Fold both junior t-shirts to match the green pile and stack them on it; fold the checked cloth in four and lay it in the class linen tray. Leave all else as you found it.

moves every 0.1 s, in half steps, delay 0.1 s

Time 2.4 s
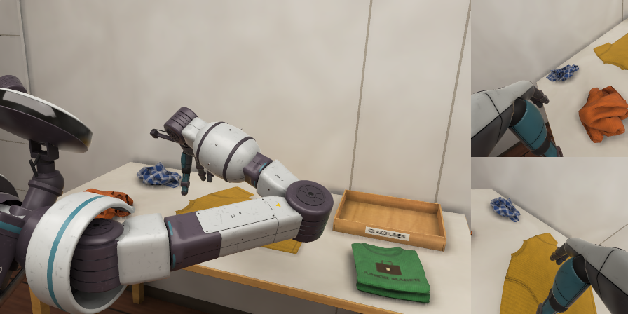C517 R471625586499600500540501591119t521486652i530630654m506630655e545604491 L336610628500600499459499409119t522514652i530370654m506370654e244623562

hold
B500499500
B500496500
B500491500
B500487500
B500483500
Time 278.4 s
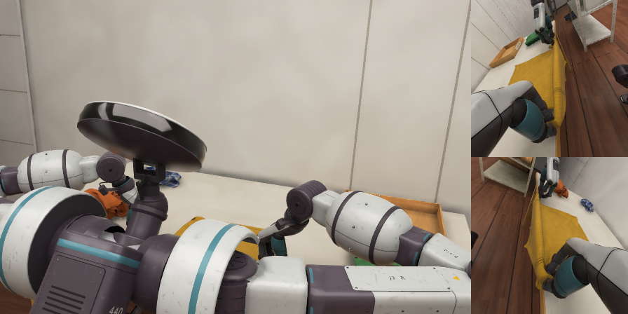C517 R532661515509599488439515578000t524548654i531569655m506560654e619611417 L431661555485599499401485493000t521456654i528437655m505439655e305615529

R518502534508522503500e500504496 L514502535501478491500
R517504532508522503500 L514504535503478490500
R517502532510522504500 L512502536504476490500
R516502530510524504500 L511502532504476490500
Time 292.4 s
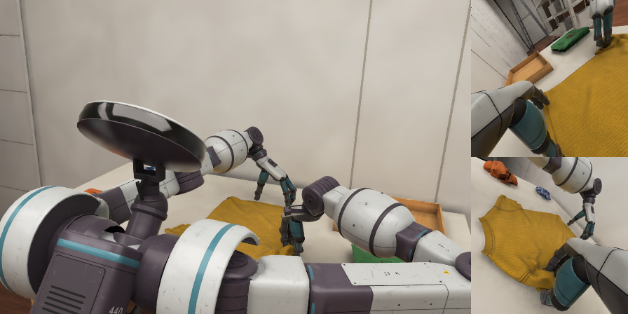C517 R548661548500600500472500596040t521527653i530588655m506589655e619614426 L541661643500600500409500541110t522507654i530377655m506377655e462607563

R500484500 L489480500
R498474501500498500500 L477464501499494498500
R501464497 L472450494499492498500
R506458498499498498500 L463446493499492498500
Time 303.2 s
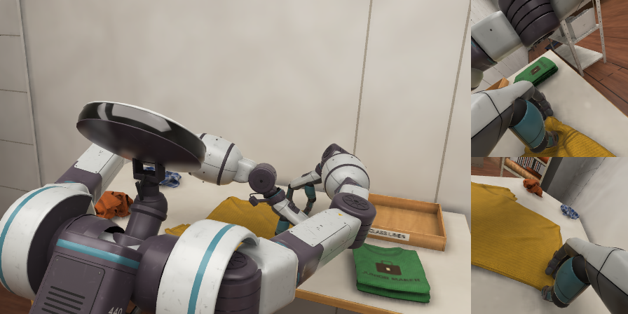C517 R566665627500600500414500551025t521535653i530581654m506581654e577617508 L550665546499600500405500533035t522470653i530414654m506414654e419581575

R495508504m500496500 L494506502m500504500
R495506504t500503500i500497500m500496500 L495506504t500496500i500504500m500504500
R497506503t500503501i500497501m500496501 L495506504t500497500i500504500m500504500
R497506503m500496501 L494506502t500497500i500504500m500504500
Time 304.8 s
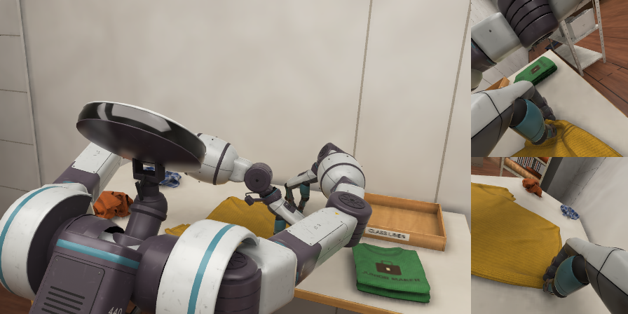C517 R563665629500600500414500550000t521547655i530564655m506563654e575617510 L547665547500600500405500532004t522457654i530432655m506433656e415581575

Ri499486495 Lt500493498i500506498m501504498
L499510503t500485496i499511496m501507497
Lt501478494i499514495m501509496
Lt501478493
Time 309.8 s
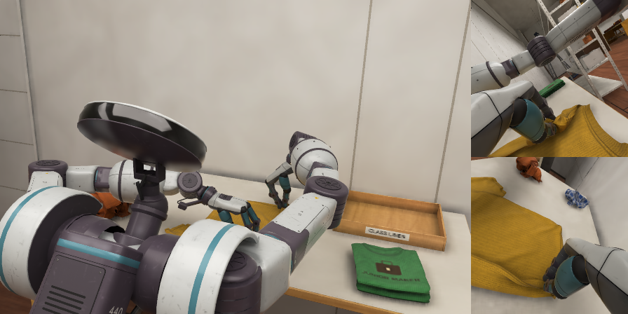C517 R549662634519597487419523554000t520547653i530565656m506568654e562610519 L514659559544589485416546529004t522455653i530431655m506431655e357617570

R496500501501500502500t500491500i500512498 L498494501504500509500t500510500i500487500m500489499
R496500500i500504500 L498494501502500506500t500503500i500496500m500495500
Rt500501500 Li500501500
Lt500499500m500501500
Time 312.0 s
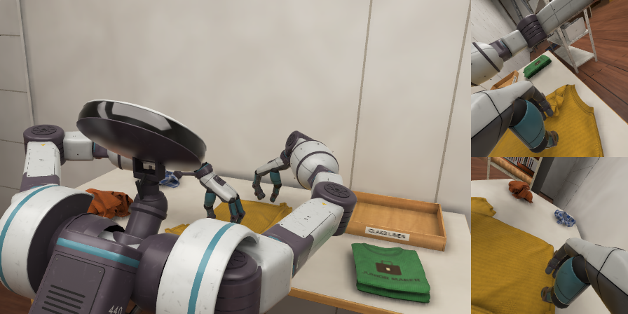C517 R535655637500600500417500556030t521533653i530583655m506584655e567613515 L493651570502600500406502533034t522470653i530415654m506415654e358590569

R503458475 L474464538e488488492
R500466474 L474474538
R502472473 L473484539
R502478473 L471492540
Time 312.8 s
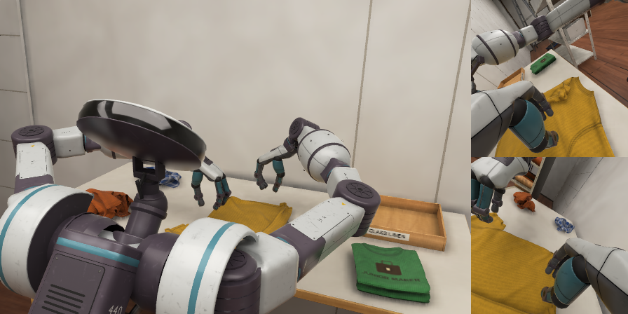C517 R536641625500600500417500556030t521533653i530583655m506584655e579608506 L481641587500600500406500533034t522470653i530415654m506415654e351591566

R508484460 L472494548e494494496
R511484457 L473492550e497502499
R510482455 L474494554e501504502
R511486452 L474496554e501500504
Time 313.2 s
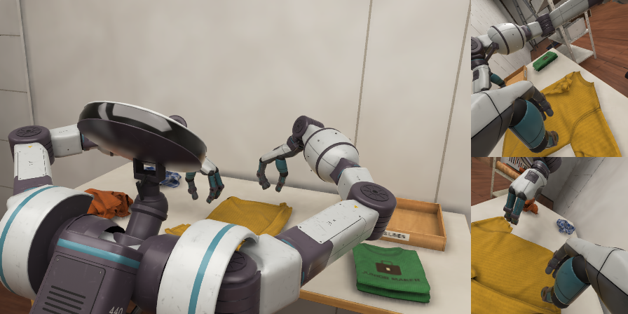C517 R538637617500600500417500556030t521533653i530583655m506584655e587607499 L475640598500600500406500533034t522470653i530415654m506415654e349591565

R513490452 L472496554e506500504
R515492451 L473496556e506500504
R515494451 L475498555
R512496454 L477498550
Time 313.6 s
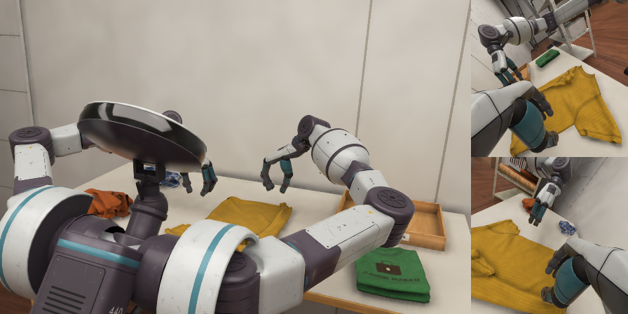C517 R541634606500600501417499556030t521533653i530583655m506584655e595607490 L469639609501600500406501533034t522470653i530415654m506415654e350592566

R510498461 L480500542
R508498471 L487500533
R505500481 L492500523
R504500490 L496500512
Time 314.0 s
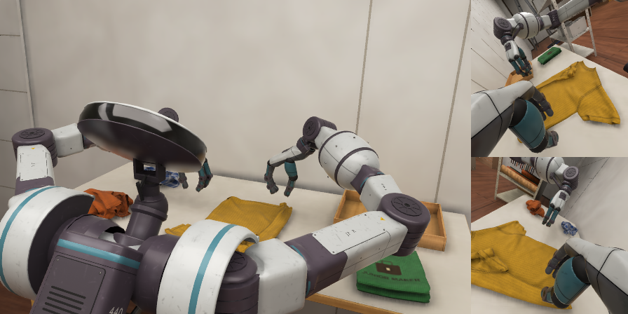C517 R543633597500600500417499556030t521533653i530583655m506584655e600608483 L465639619500600500406500533034t522470653i530415654m506415654e352593567

hold
hold
hold
hold
R494504490t500501500i500497500m500498500 L502500506t500499500i500501500m500501500
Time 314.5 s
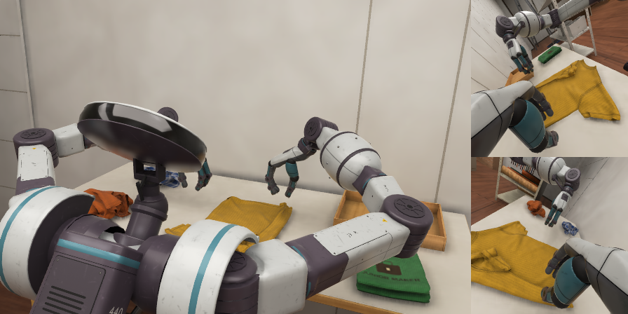C517 R544633596499600500417499556030t521533653i530583655m506584655e600608482 L464639620500600500406500533034t522470653i530415654m506415654e352593567

R488506477500498500500t500505500i500494500m500495500e510498483 L506500510m500500501
R482510462502494499500i500494500m500495500 L511500517t500494499i500504499m500502500
R479512453500494500500t500504500i500494500m500494500 L515500522t500498500i500501500
R475518448500494500500t500504500i500496500m500495500 L519504527t500496499i500503499m500502499e534494514
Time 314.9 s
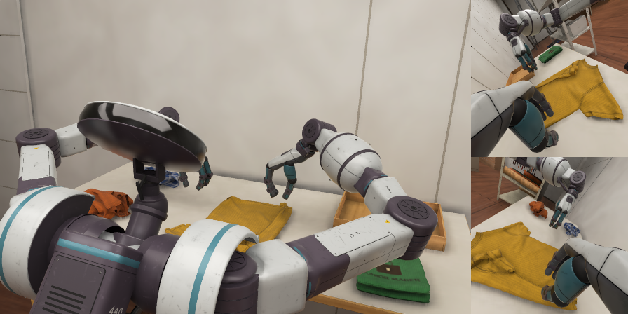C517 R541634591500600501416499554022t521536653i530578655m506580655e602608478 L466639623500600500406500533032t522468653i530416654m506415655e354593568

R475518448500494500500t500504500 L523506530t500502501i500499501m500501500
R475520450498494501500t500500499i500498500m500499500e516506470 L525504531t500498500i500501500m500501500
R476520451498494501500t500504499i500496499m500498499 L525504531t500494499i500503500m500502500
R474522452500494500500t500500501i500500499m500499500 L528506532t500501500i500499500m500499500
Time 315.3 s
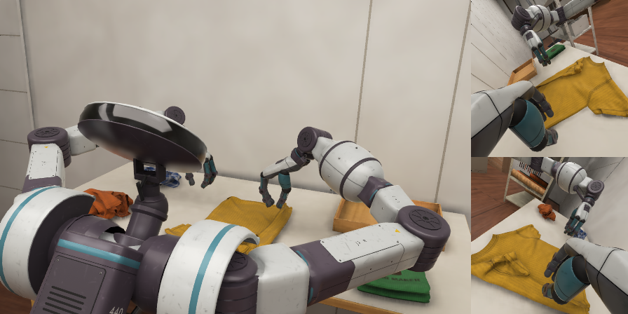C517 R536638580500600501414500551014t522540653i530574655m506575655e606611471 L470639629500600500406500533029t522466653i530417654m506417654e362593571

R475524454500496500500t500501500i500499499 L531508533i500499500m500499500
R475524454498496501500t500504499i500498499m500498499 L531508535e552498516
R474524452498494501500t500501500i500501501m499500500 L535510538501500502500e557496514
R472526451m500501500 L540512540e567504516
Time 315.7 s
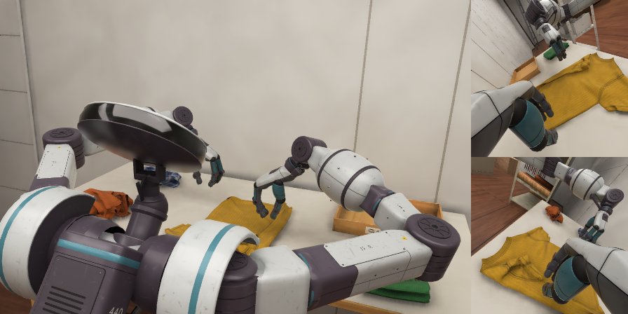C517 R530643570501600501412500548011t522542653i530572654m506574654e609613465 L476641636500600500406500533029t521467653i530417654m506417654e372593574

R472530453498496501500 L545518542500500500500e573510516
R478532461498496501500i500501500 L544520540
R482536473 L541522533
R490542485501498502500 L533522523
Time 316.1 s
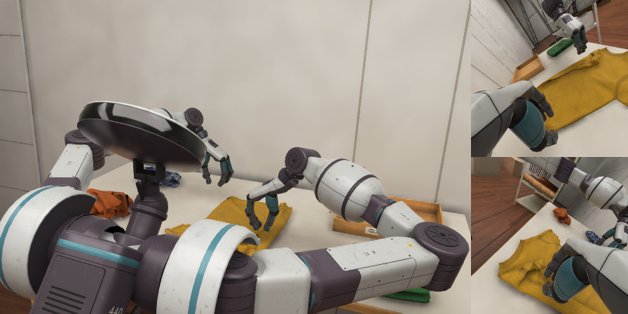C517 R525650560501600500411501545012t521542653i530574655m506575654e611616460 L485644645500600499406500533029t521467653i530417654m506417654e387595577

R496546495e503516490 L526522516
R500542500 L518518508
R500532500 L510514503
R500518500 L504508500
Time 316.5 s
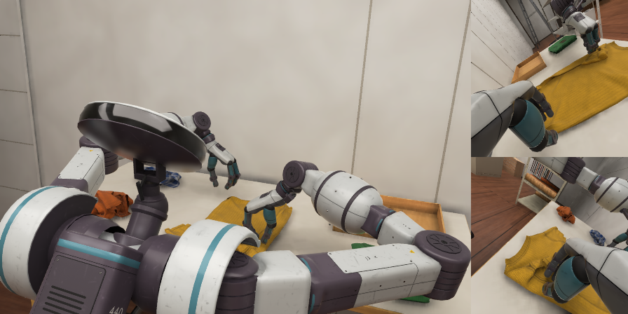C517 R523659558500600500410500544012t521542653i530574655m506575655e612619458 L491649649500600499406500533030t521467653i530417654m506417654e396598579

L502502499
hold
hold
R500500500
R500506500
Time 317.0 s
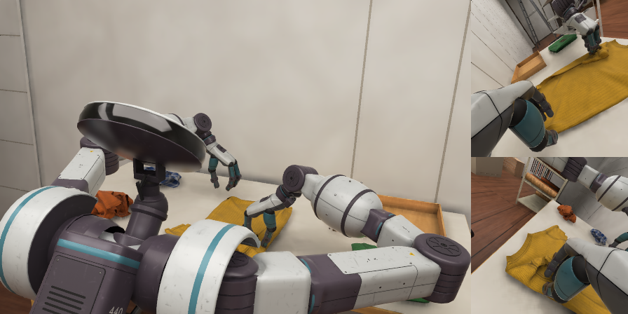C517 R523661558500600500410500544012t521542653i530574655m506575655e612620458 L492650649500600500406500533030t521467653i530417654m506417654e396598579

R500514500
R500516500
R500516500
R500512500
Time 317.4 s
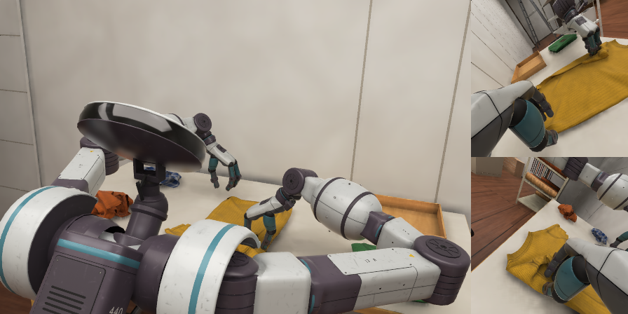C517 R523664558500600501410500544012t521542653i530574655m506575654e612622457 L492650649500600500406500533030t521467653i530417654m506417654e396598579

R500508500
hold
hold
Rm499500500
R500504500
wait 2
R498504501t500496500i500505501m500504501
R496504501t500491500i500510501m500509501
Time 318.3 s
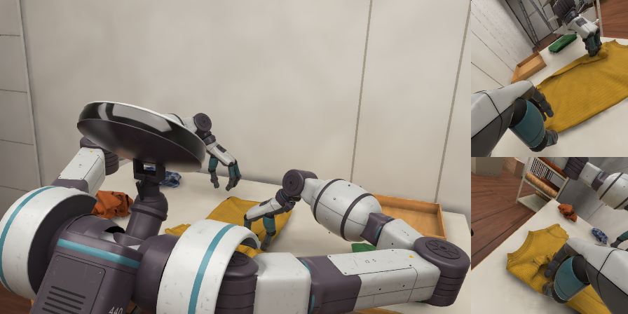C517 R523665558500600501410500544012t521542653i530574654m505574654e612622457 L492650649500600500406500533030t521467653i530417654m506417654e396598579

R494504502t500487499i500515500m501514500
R494504502t500485500i500519500m501517500
R493504503t500489500i500520499m501518499
R493502503501500502500t500491500i500520498m500518499
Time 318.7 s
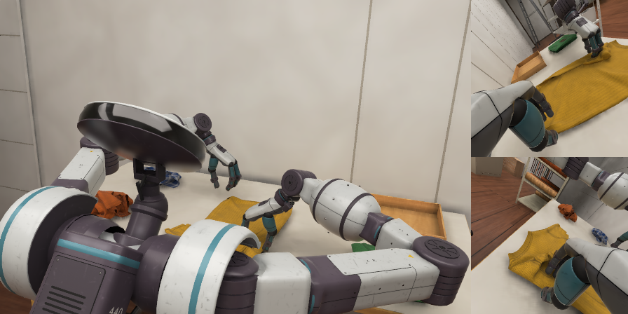C517 R522665558500600501410500544036t521530653i530586654m506587654e611622458 L492650649500600500406500533030t521467653i530417654m506417654e396598579

R494502502t500491500i500520498m500518499
R496502501t500490500i500518498m500517499
R494500502t500489500i500516499m500515499
R493500503t500489500i500513499m500514499
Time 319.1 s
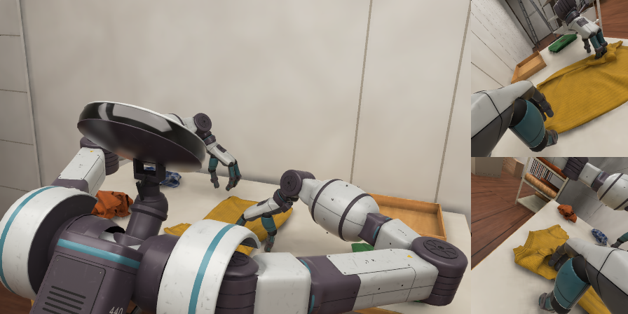C517 R521665559499600501410499544071t521518653i530610652m506608653e611623459 L492650649500600500406500533030t521467653i530417654m506417654e396598579

R493500505501500502500t500488500i500503502m500513499
R495500504t500488500m500512499
R496500501t500488500i500499502m500504501
R494498502t500489500i500504501m500500502
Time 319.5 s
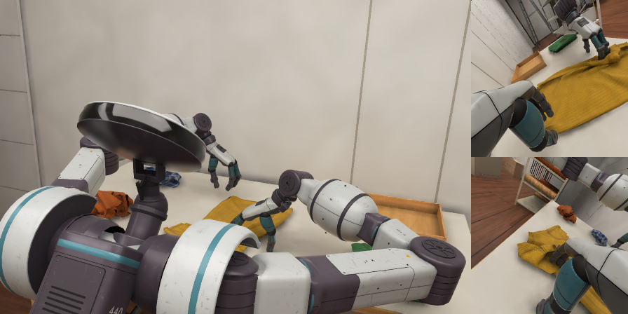C517 R520665560498600501410498544098t521504653i530619653m506625652e611623460 L492650649500600500406500533030t521467653i530417654m506417654e396598579

R493498503t500490500i500504502m500499503
R494500502501500502500i500503501
R494500502i500502500
R494500502
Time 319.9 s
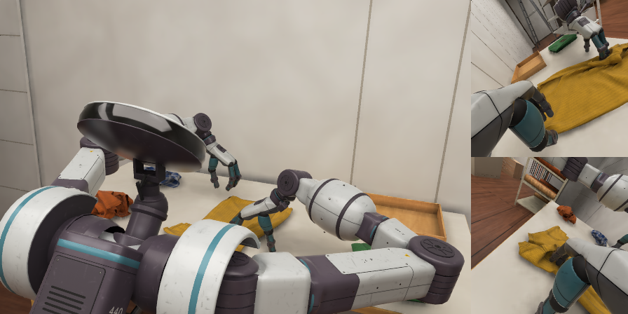C517 R518665560498600502410497544114t521490653i530624655m506626655e610624460 L492650649500600500406500533030t521467653i530417654m506417654e396598579

R494500502
R494500502i500501500
R495500504501500502500
R495500504
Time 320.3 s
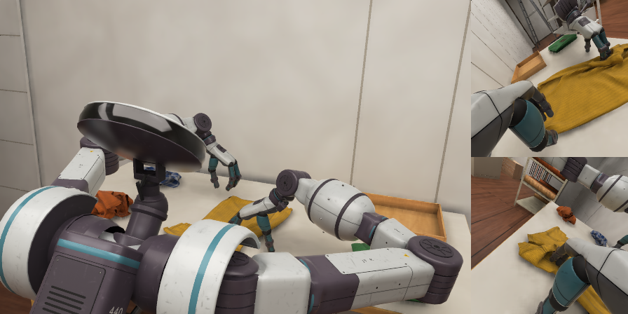C517 R517664560497600502410497544115t521490653i530625655m506626655e610624461 L492650649500600500406500533030t521467653i530417654m506417654e396598579

R494500502
R494500502
R494500502501500502500
R494500502
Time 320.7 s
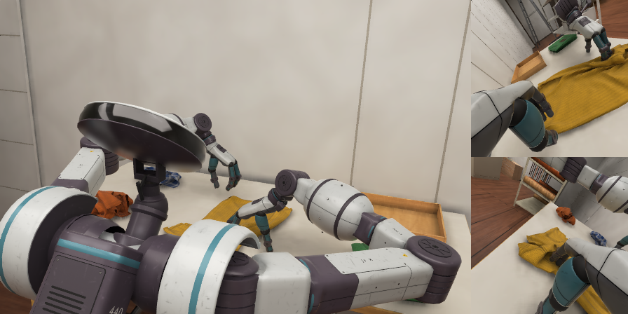C517 R516664561496600502410496544115t521490653i530625655m506626655e610624462 L492650649500600500406500533030t521467653i530417654m506417654e396598579

R494500502
R494500502
R494500502
R494500502501500502500
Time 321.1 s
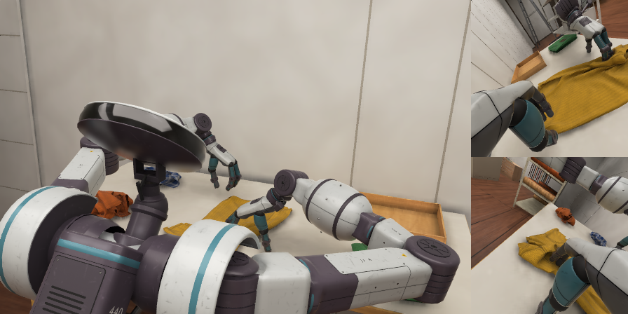C517 R515664562496600502410495544115t521490653i530625655m506626655e609625463 L492650649500600500406500533030t521467653i530417654m506417654e396598579

R493500503e499494503
R494500502
R494498502
R494500502501500502500
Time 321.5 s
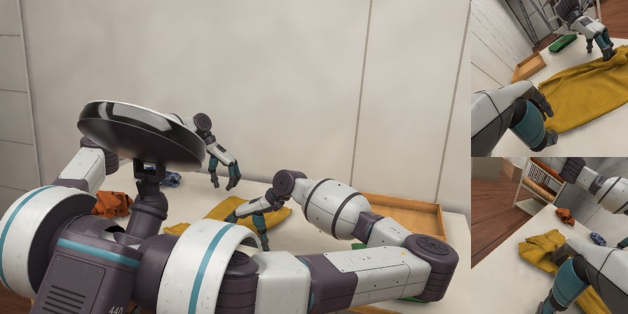C517 R513664562495600503410494544115t521490653i530625655m506626655e609624463 L492650649500600500406500533030t521467653i530417654m506417654e396598579

R493500505
R494500502
R496498501
hold
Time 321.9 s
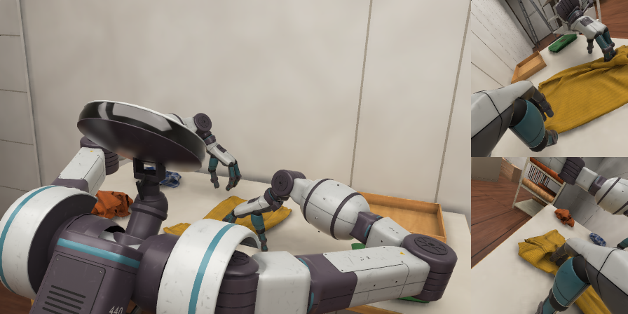C517 R512664563494600503410493544115t521490653i530625655m506626655e609624464 L492650649500600500406500533030t521467653i530417654m506417654e396598579

R500500500
hold
hold
R498504501499500496500
R498506501496500491500
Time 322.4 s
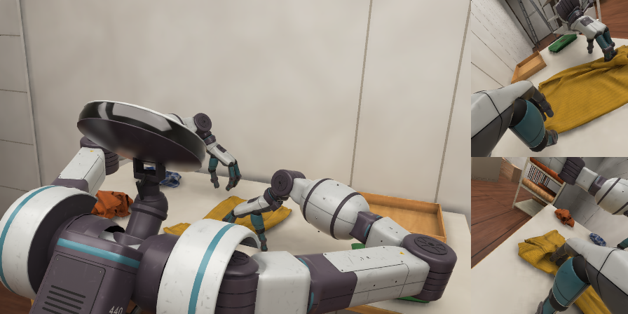C517 R512664563494600503410494544115t521490653i530625655m506626655e609624464 L492650649500600500406500533030t521467653i530417654m506417654e396598579

R498508501496500489500
R498508501496500489500
hold
R500508500m499499500
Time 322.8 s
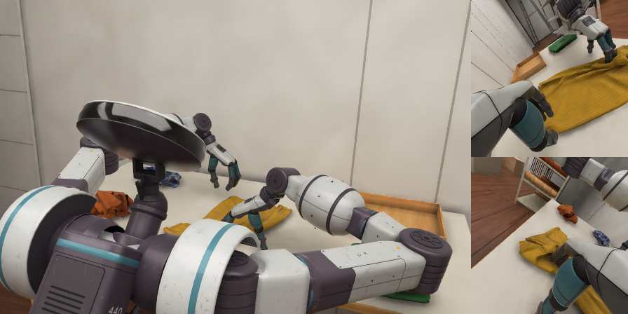C517 R512664563501600501410500544115t521490653i530626655m506627654e607622468 L492650649500600500406500533030t521467653i530417654m506417654e396598579

R501508502497500497500
R501506502
R500506500m500498500
Rm500498501
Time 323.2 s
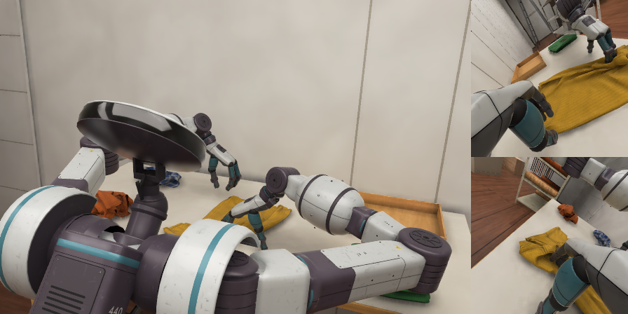C517 R512664563501600500410501544115t521490653i530626655m506626654e607622468 L492650649500600500406500533030t521467653i530417654m506417654e396598579

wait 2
R506506498
R513506495
R519506493
R520504492
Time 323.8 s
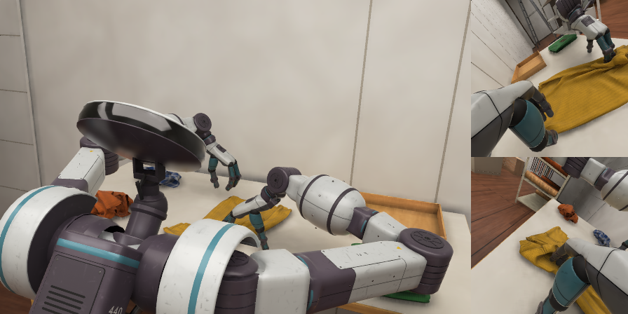C517 R513664562501600500410501544116t521490653i530626655m506627654e608622467 L492650649500600500406500533030t521467653i530417654m506417654e396598579

R522504489m500497501
R522506489
R520506490
R520504492
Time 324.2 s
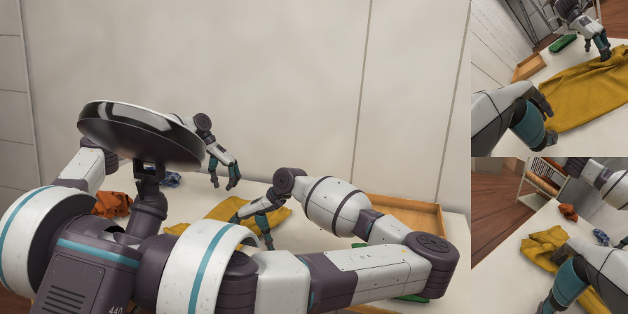C517 R517664560501600500410501544115t521490653i530626655m506627655e609622463 L492650649500600500406500533030t521467653i530417654m506417654e396598579

R522504491m499496500
R522506491
R520504490
R520504492m500498500
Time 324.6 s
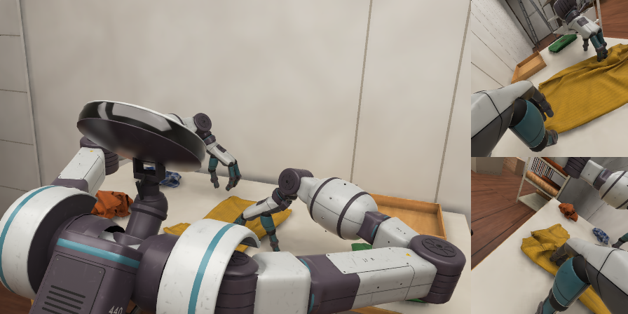C517 R522664559501600500410501544115t521490653i530626655m505625654e611623460 L492650649500600500406500533030t521467653i530417654m506417654e396598579

R522504491
R522504491
R520504490
R520504490m501499501
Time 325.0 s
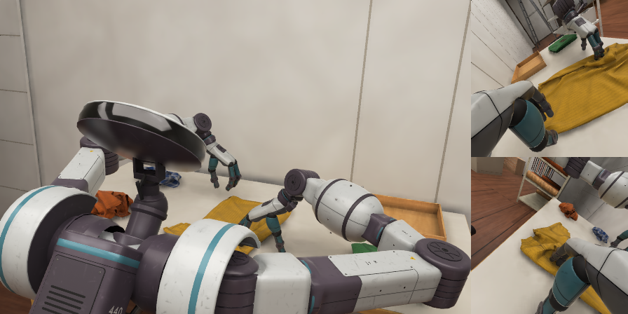C517 R526664557502600500410501544115t521490653i530626655m505625654e612623456 L492650649500600500406500533030t521467653i530417654m506417654e396598579

R522504491
R522504491
R522504491
R520504492
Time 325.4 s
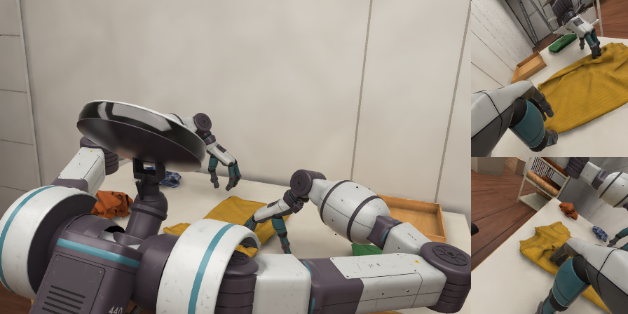C517 R530664555502600500410501544115t521490653i530626655m506626655e613623452 L492650649500600500406500533030t521467653i530417654m506417654e396598579

R517504493
Ri501499500
Rm500497500
hold
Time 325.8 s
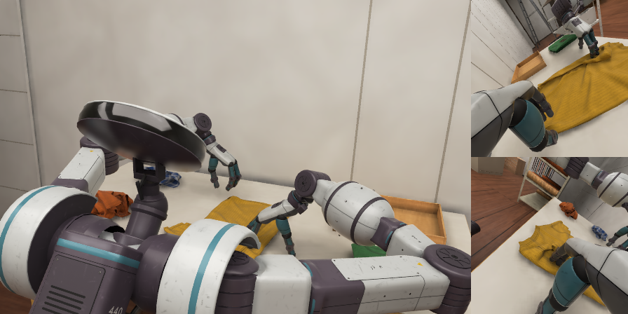C517 R533664554502600500410501544115t521490653i530625655m506626655e614623450 L492650649500600500406500533030t521467653i530417654m506417654e396598579

hold
R502504499
Ri499500500
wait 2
R500484500t500502500i500497500m500496500
R502464499498500501500t500506500i500493500m500494500
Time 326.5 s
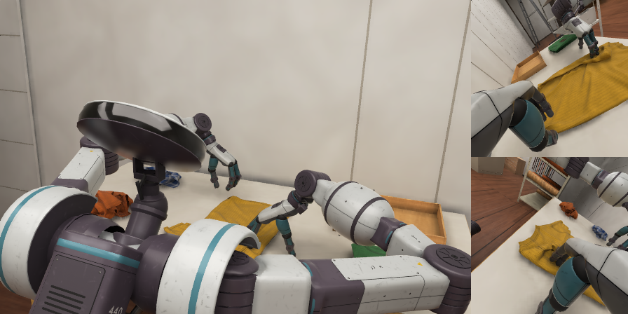C517 R533664554502600500410502544114t521490653i530625654m506625654e614623450 L492650649500600500406500533030t521467653i530417654m506417654e396598579

R502452499t500509500i500491500m500491500
R500452500t500510500i500490500m500490500
R500450500t500511500i500490500m500489500e501476504
R499456498499500503500t500511500i500489500m500489500e501478504
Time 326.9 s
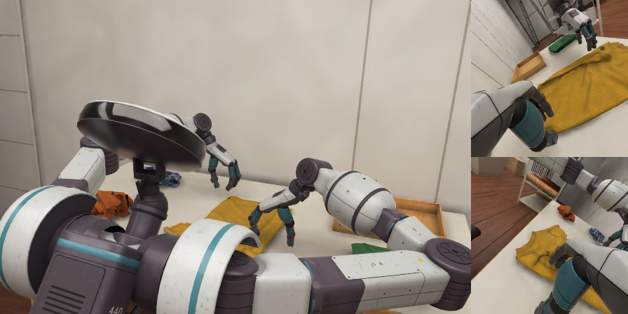C517 R533654554501600499410502544092t521501653i530614655m506614654e614620451 L492650649500600500406500533030t521467653i530417654m506417654e396598579

R500472500t500511500i500489500m500489500
Rt500511500i500490500m500490500
Rt500508500i500495500m500495500
Rt500503500i500496500m500496500
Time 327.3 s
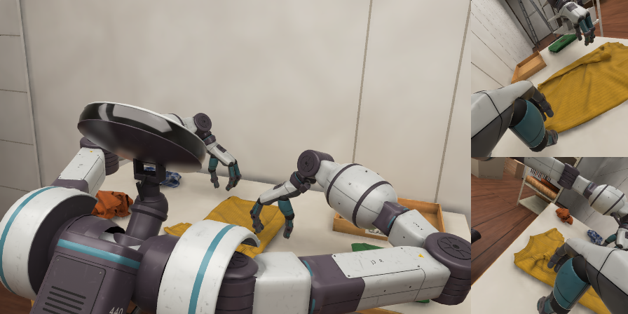C517 R533649554500600499410501544066t521514653i530601655m506601654e614617452 L492650649500600500406500533030t521467653i530417654m506417654e396599579

Rt500502500
Ri500497500
Rt500499500i500499500e502480495
Rt500501500e503462492
Ri500501500e503456492
